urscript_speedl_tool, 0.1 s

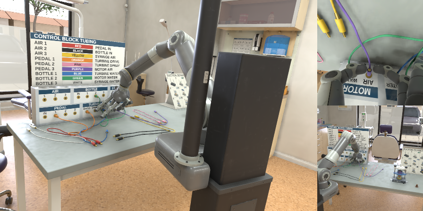R -238 402 1406, -27 90 34, -68 7 -73, 14, tips 0 -20 158, 30 122 159, 0 17 160, -30 124 157. Base. Camera 1283, 2 24 97, 100 -10 0

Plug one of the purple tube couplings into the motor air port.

speedl(in_tool([0.000, 0.000, 0.000, 0.00, 0.00, 0.00]), a=5)
rq_move(232)
set_thumb([0.000, 0.000, 0.000])
set_index([0.000, 0.000, 0.000])
set_middle([0.000, 0.000, 0.000])
set_ring([0.000, 0.000, 0.000])
set_base([0.000, 0.000, 0.00])
